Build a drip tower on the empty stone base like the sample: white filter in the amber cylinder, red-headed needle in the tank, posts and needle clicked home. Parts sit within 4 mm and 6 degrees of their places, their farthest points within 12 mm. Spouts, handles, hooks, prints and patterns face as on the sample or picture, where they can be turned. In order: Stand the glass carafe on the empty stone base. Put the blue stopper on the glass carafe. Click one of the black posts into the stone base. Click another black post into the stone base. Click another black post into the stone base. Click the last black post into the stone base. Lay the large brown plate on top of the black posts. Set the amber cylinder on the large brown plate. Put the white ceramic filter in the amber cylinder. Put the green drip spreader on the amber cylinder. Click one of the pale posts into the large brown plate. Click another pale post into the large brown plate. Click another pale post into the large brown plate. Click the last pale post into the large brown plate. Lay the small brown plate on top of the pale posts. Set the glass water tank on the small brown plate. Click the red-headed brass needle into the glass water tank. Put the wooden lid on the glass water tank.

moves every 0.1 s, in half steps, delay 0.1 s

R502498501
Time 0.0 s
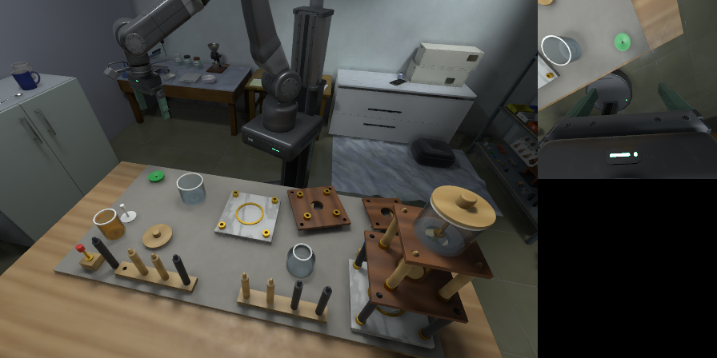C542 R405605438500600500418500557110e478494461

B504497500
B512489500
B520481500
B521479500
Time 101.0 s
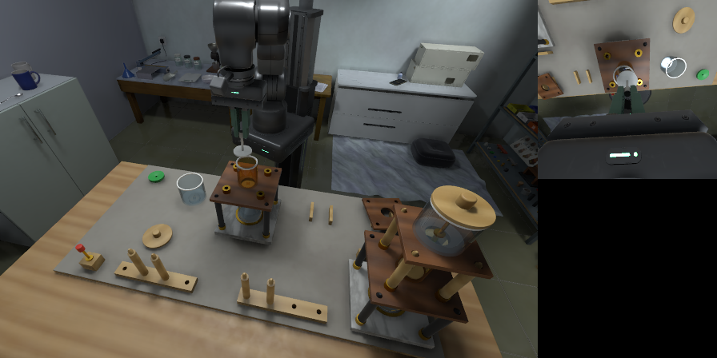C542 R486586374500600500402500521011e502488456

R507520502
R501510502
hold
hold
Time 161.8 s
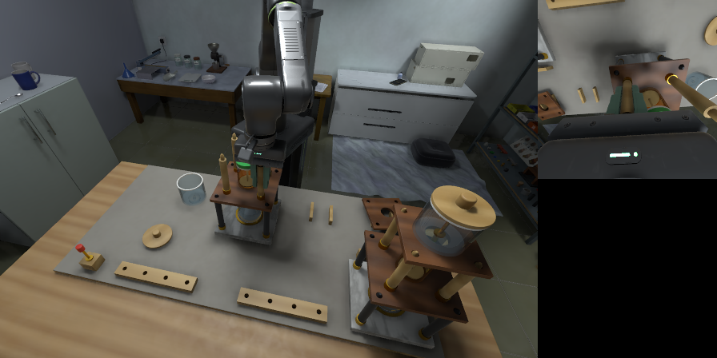C542 R496613359500600500402500521016e507497432

hold
hold
R501498502
hold
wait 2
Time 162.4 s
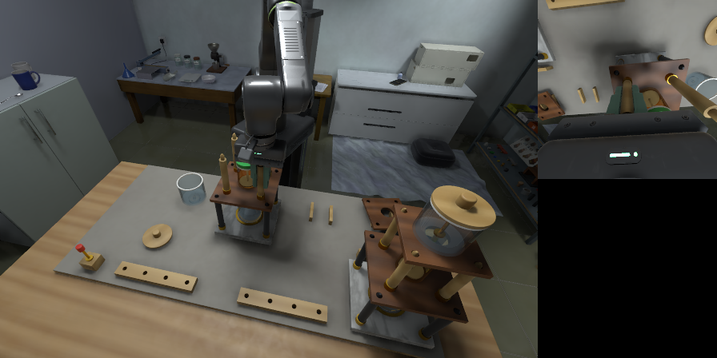C542 R496613359500600499402500521016e507497432

R501500502
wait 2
R501500502500500500540
R501500502500500500540
R501500502500500500540
R499500502500500500540
R499500502500500500540
R499498502500500500524
hold
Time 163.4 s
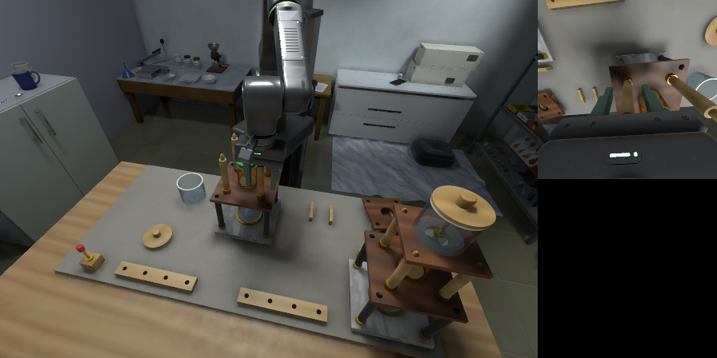C542 R496613359500600500402500521056e507497431

hold
R501492502
R501482502
R501462504
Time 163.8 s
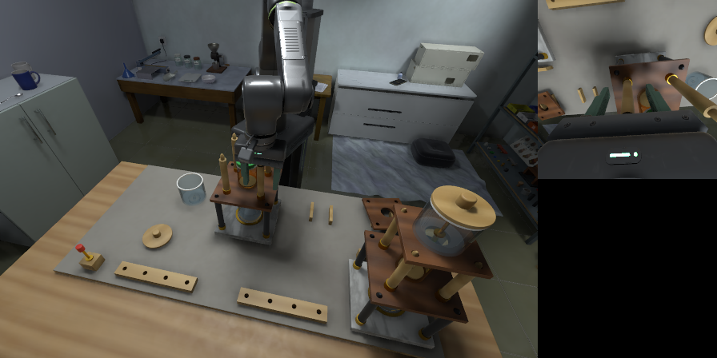C542 R497612359500600500402500521065e507496432

R501438504500498500500
R507416504
R516404506500496500500
R529406507
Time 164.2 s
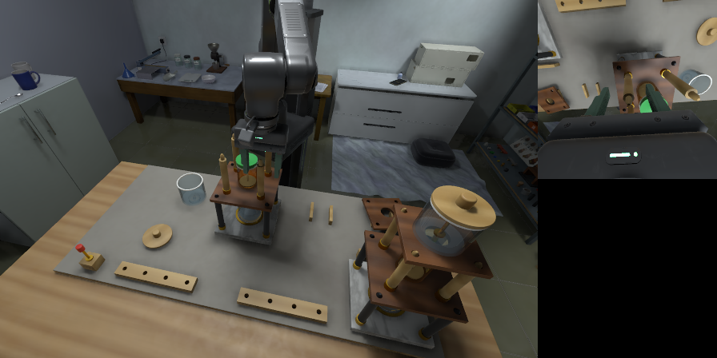C542 R498598360500600500402500520065e507493441

R541424507500498500500
R557452509502498499500
R570480512502496499500
R580508513499496498500
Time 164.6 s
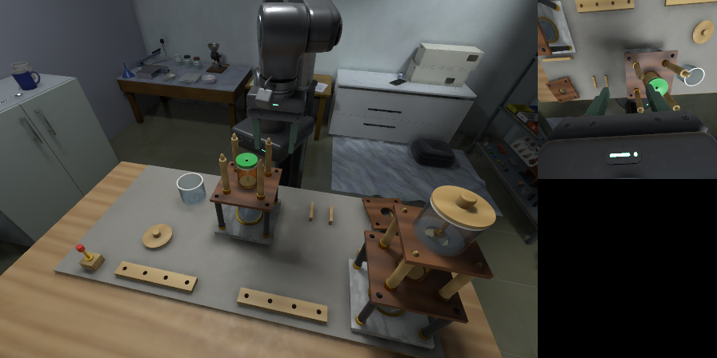C542 R508584361500600500402500518065e509491447

R589532513499496498500
R593550514500496500500
R593560514500494500500
R591560514
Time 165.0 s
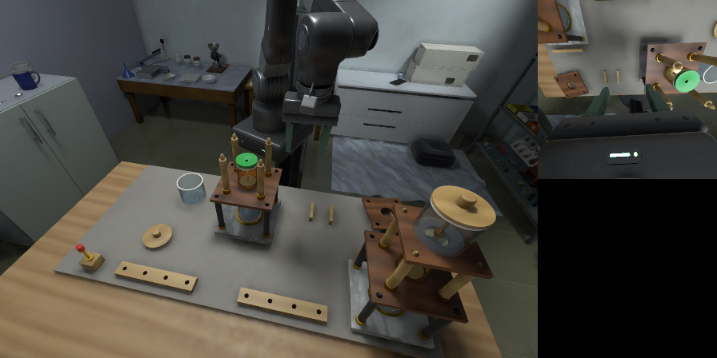C542 R527592364499600500401499514065e516492445

R589560515499496498500
R589560513499494498500
R587562513499494498500
R589562515499494498500
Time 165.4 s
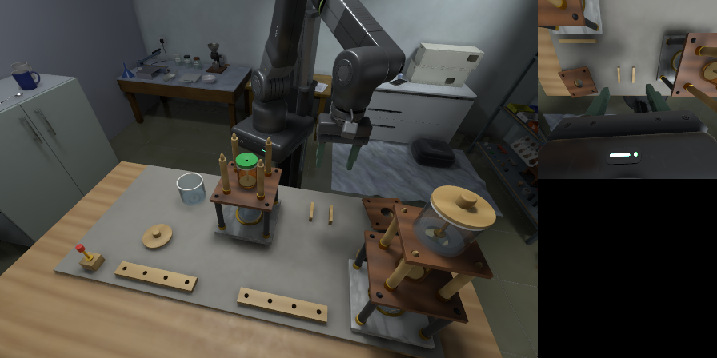C542 R547605366500600500401500510065e526496439

R589560515500494500500
R589560513500496500500
R589560513499496498500
R589560513499496498500
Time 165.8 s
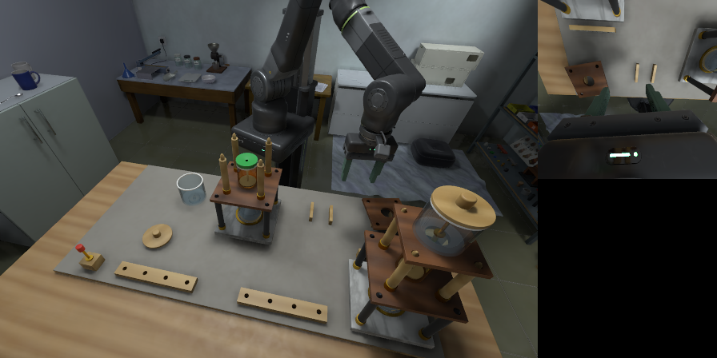C542 R564617368499600500400499507065e535501435

R589560513499494498500
R589562513
R589562513499496498500
R589560513499496498500
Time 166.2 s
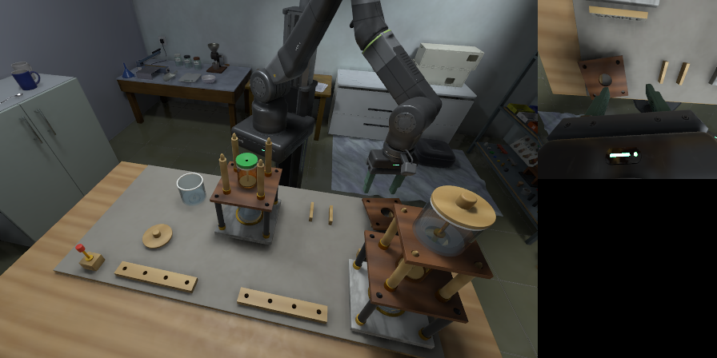C542 R586632371500600500400500503065e553512430

R589560513500496500500
R580560511500496500500
R565558511
R545548506499498498500
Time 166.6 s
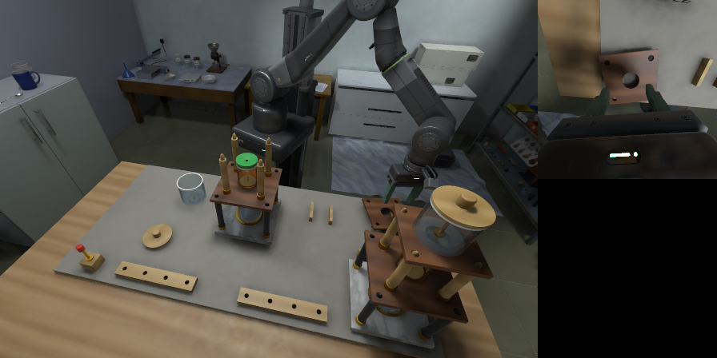C542 R603644373499600500400499501065e564521428

R524536504
R507522502
hold
hold
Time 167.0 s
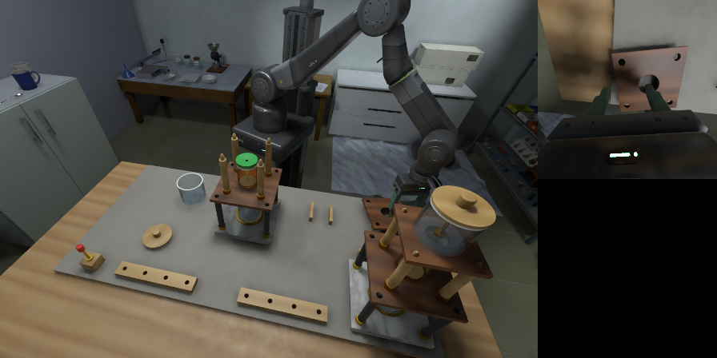C542 R609653374500600500400500500065e570528426

hold
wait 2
R498500499
hold
hold
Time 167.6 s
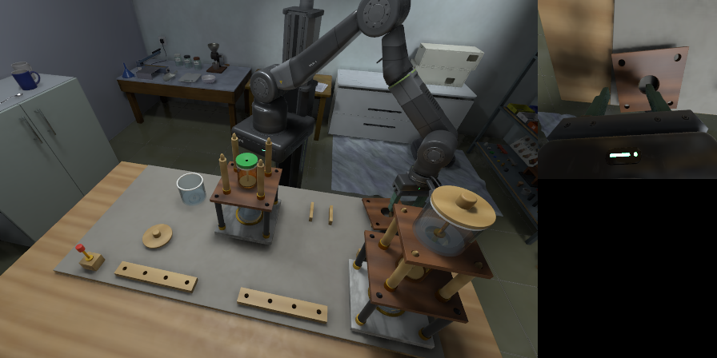C542 R609653374500600500400500500065e570528426

hold
R498504501
R498510501
R498518501
R498520501
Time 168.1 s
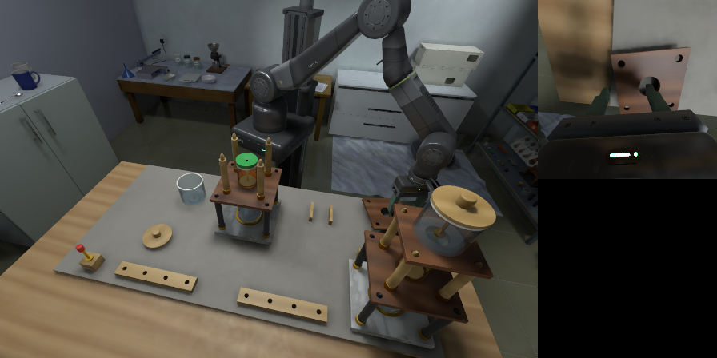C542 R609655374500600500400500500065e571529425

R498518501
R498514501
hold
hold
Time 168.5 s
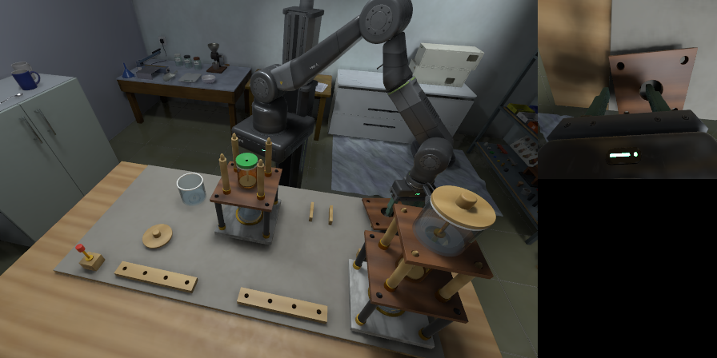C542 R609658374500600500400500500065e572531425

hold
R498498501500498500460
R498498501500498500460
R498500501500500500460
hold
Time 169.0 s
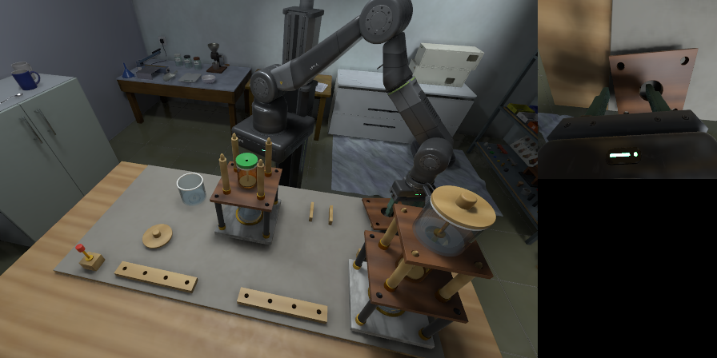C542 R609658374500600500400500499061e572531425

R498498501500500500460
R498498501500500500490
R498492501499500498490
R498482501499500498490
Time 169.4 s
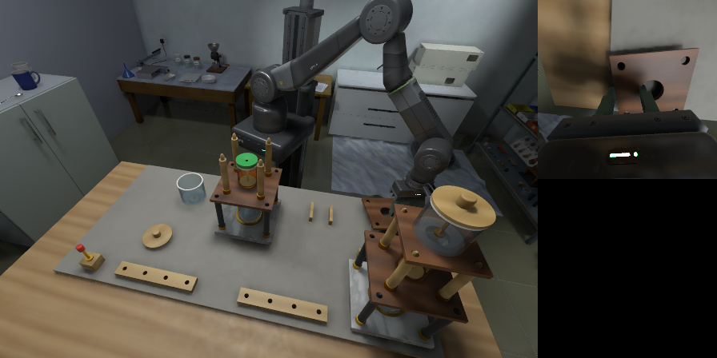C542 R609658374500600500400500499041e571531425

R494462502
R488442501501502502500
R477422500
R463412500500504500500
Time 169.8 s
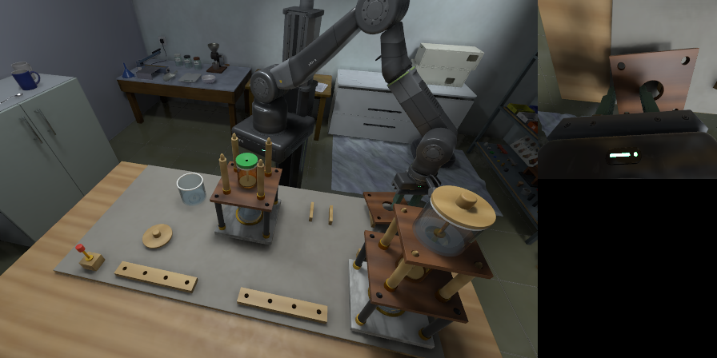C542 R607647374500600500400500500041e566523428

R446410500500504500500
R434414500500504500500
R425420498500504500500
R418428498501504502500
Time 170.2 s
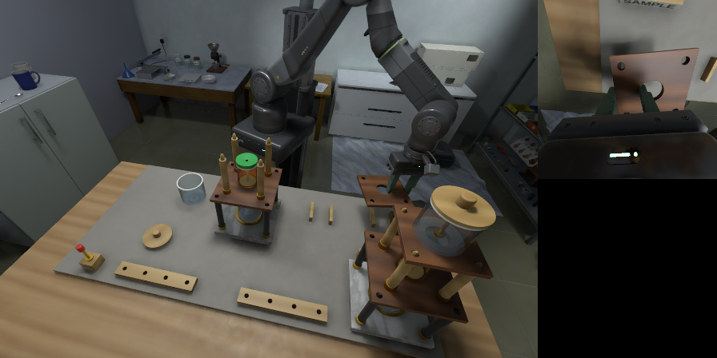C542 R596630374501600499400501503041e557513432

R415434499501504502500
R410438498501506502500
R408440498500506500500
R406442499500504500500
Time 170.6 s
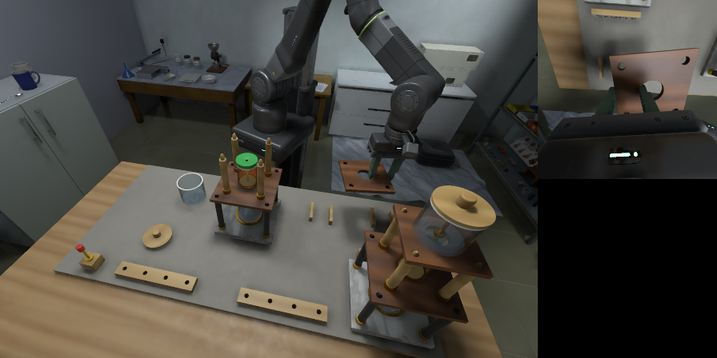C542 R577616373500600499400500507041e542502437

R406442499501504502500
R408442498501506502500
R408442498501506502500
R408440498500506500500
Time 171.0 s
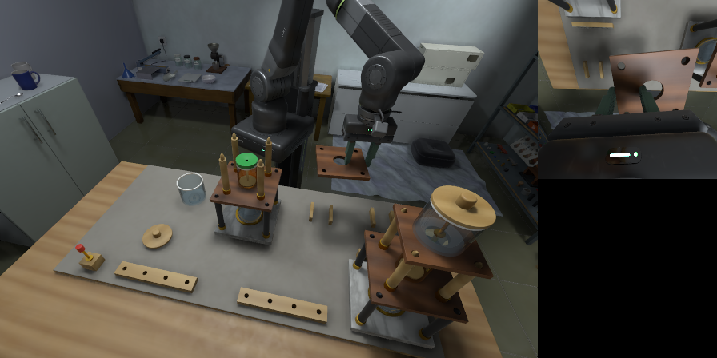C542 R555603373500600500401500511041e526494445

R408440498
R408442498501504502500
R408442498501506502500
R408442498501506502500
